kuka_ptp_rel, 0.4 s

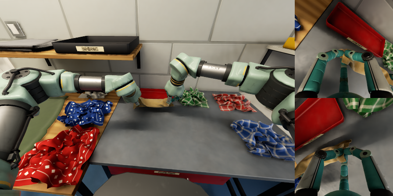R joints 106 20 -98 84 -121 93 5, 623 -72 872, 35 4 -93, -78 -53 -32, 1, tips 0 -9 143, 8 4 142, -6 5 142. L joints 104 33 -101 109 -150 89 31, 622 130 872, 68 1 -73, 65 -46 61, 2, tips 0 10 143, 7 -4 143, -8 -5 143. Torso joints 177. Base. Head 6 34. Camera 115 9 1231, 82 8 -57, 10 -100 0

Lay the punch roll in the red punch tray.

R: PTP_REL {A1 -1.28, A2 -3.00, A3 0.46, A4 -4.91, A5 -1.39, A6 -2.78, A7 0.05}
R: GRIP(17.8)
L: PTP_REL {A1 -1.64, A2 1.63, A3 -0.39, A4 -1.88, A5 -4.34, A6 -3.40, A7 0.34}
L: GRIP(18.6)
